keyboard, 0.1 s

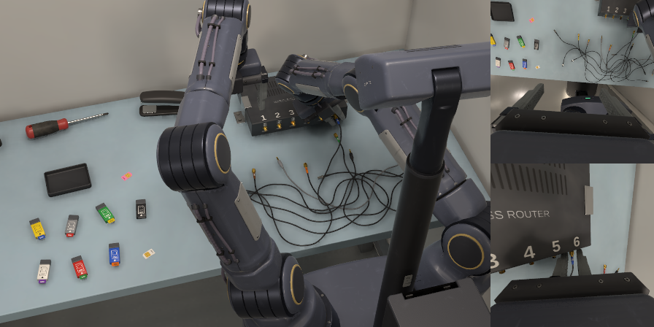R 199 1412 1380, 48 85 23, 83 -52 22, 16. L -43 1099 1102, 0 100 0, 97 0 24, 110. Camera 1446, -1 75 66, 100 1 0

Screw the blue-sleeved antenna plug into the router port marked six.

R> l1 x16
